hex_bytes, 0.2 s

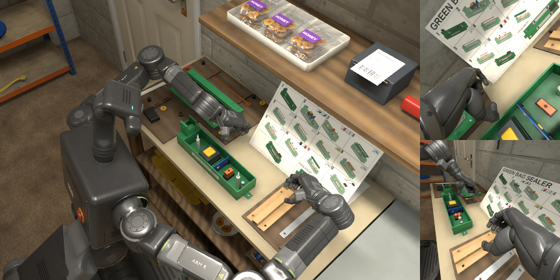R 237 1050 654, -46 85 23, 17 -17 97, 35, tips 15 22 124, 21 72 125, 4 72 125, -12 73 122, -28 74 109. L 86 1109 921, 0 100 0, -91 0 -42, 29, tips 16 -16 108, 17 -76 109, 7 -44 74, -10 -40 66, -22 -39 59. Base. Camera 2000, 0 77 63, 100 0 0

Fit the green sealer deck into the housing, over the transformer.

800800800800800800A2A8008008008008008008008008008008008008008008005477A880C80A7EC764BF18008008007FB7E07FF800800800800800800800800800800800800
